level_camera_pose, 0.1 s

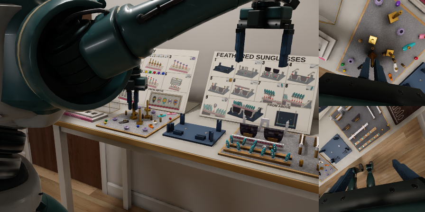R 248 80 680, 0 100 0, 61 0 -79, 110. L -104 315 1055, 0 100 0, 98 0 -21, 13. Base. Camera 376, 0 28 96, 100 -1 0
R562520420500600500561500421110 L474579514500600500598500479013 B500500500

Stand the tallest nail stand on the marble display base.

L474579514500600500598500479000
